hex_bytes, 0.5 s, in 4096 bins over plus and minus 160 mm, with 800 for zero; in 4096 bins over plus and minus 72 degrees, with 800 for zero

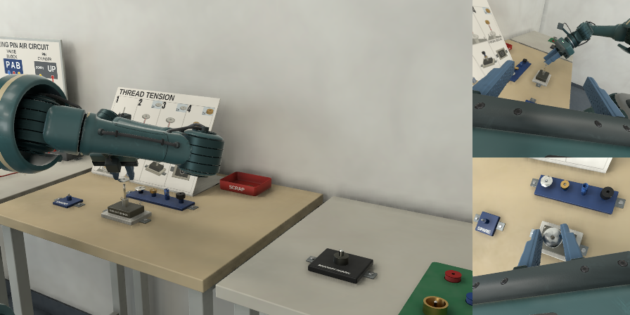R -297 456 1376, 4 78 63, 100 0 -6, 30. L -601 332 1507, 93 7 -37, -36 -6 -93, 110. Base. Camera 574, 0 29 96, 100 1 0

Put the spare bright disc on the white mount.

7DD8028297F6801803FEF800800800800800800000800800800
